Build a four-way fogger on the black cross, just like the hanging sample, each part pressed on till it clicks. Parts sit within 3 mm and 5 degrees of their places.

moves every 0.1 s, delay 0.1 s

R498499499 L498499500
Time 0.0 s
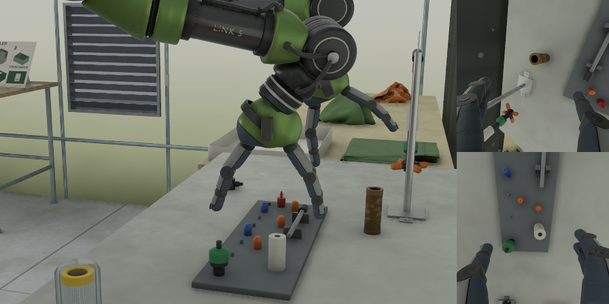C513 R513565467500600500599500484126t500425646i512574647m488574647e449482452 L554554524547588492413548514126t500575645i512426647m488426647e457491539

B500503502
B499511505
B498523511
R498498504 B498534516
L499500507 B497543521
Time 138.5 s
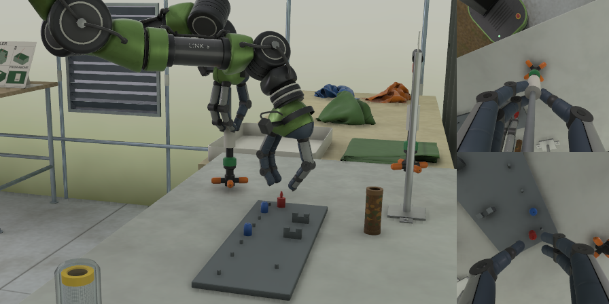C513 R526577539492599507423489562025t500478646i512521647m488521647e435502522 L501556577499600496566504575010t500517645i512486646m488494645e412510604

R499522501
hold
R498503500
Rt500505500i500495500m500495500
Rt500506500i500494500
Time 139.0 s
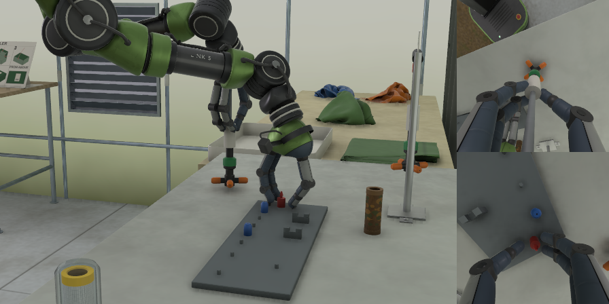C513 R525585539492599507423490562024t500479646i512520647m488520647e437501522 L501556577498600496566504575010t500517645i512486646m488494645e412510603

Rm500494500
Rt500506500i500494500m500494500
Rt500506500i500494500m500494500
Ri500494500m500494500
R499499500t500504499i500497499m500497499
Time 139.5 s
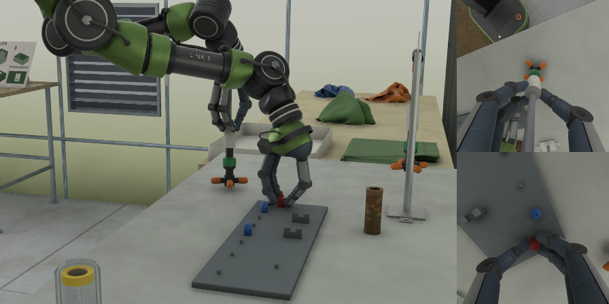C513 R525585539492599507423490562008t500487646i512512647m488512647e437501522 L501556577498600496566504575010t500517645i512486646m488494645e412510603

Rt500506497i500495498m500495498
R499498500t500507496
R499491500t500508497i500494498m500494498
R499485500
R499486500t500506498i500493498
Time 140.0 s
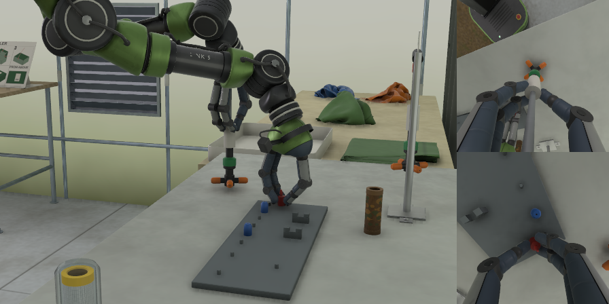C513 R526583539492599507422490562006t500489645i512512647m488512647e436502522 L501556577498600496566504575010t500517645i512486646m488494645e412510603

hold
hold
hold
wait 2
L499504501
L499508501t500473487i500528486m500511495
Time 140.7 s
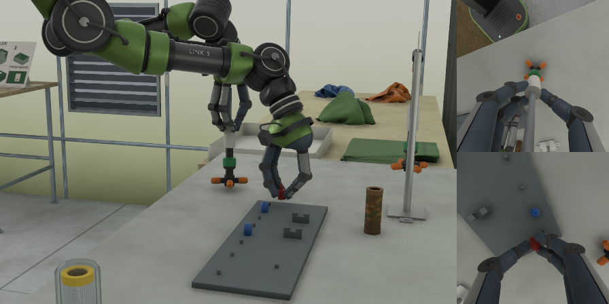C513 R526581539492599507423490562005t500489645i512511647m488511647e436502522 L501556577498600496566504575010t500517645i512486646m488494645e412510603

L499509501t500490496i500510496m500504498
Lt500501500i500499500m500499500
Lt500502500i500498500m500498500
Lt500503500i500498500m500497500
R499499500 Lt500504500i500497500m500496500
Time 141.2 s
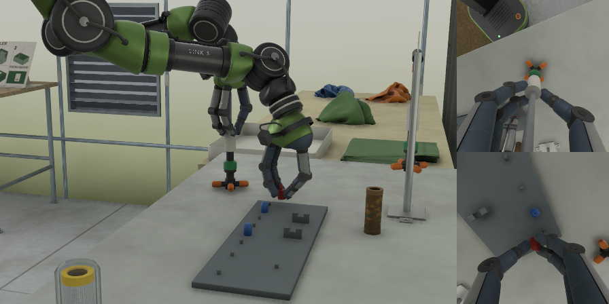C513 R525581539492599507422490562005t500489645i512511647m488511647e436502522 L501558578499600496566504575014t500519645i512483646m488492646e412510604

Lt500513500i500488500m500479500
L499499500m500481501
Lt500506500i500492500m500485501
hold
hold
